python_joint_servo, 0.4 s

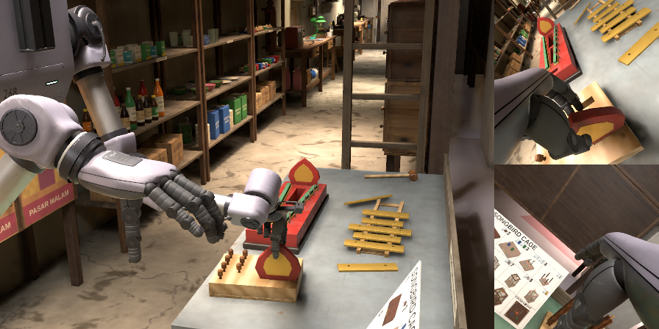R joints 11 27 132 23 -80 11, 522 -326 439, 36 1 -93, 92 14 36, 96, tips 15 -12 123, 26 105 124, 5 106 125, -16 106 122, -40 102 103. L joints 16 -5 69 -41 -91 99, 475 334 122, 0 0 -100, 10 -99 0, 36, tips 15 -22 124, 23 -73 125, 5 -72 125, -11 -40 66, -27 -37 60. Torso joints 638. Base. Camera 812 -915 728, -30 91 -29, 95 30 -3
right.servo_j([0.189, 0.477, 2.298, 0.409, -1.402, 0.194])
right.gripper.move(0.096)
right.move_thumb(0.015, -0.012, 0.123)
right.move_index(0.026, 0.105, 0.124)
right.move_middle(0.005, 0.106, 0.125)
right.move_ring(-0.016, 0.106, 0.122)
right.move_little(-0.040, 0.102, 0.103)
left.servo_j([0.275, -0.091, 1.205, -0.724, -1.583, 1.731])
left.gripper.move(0.036)
left.move_thumb(0.015, -0.022, 0.124)
left.move_index(0.023, -0.073, 0.125)
left.move_middle(0.005, -0.072, 0.125)
left.move_ring(-0.011, -0.040, 0.066)
left.move_little(-0.027, -0.037, 0.060)
torso.move(0.638)
base.move(0.000, 0.000, 0.000)

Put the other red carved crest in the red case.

left.servo_j([0.275, -0.091, 1.203, -0.723, -1.581, 1.733])
left.gripper.move(0.028)
left.move_thumb(0.015, -0.025, 0.124)
left.move_index(0.023, -0.069, 0.125)
left.move_middle(0.005, -0.067, 0.125)
left.move_little(-0.027, -0.038, 0.059)
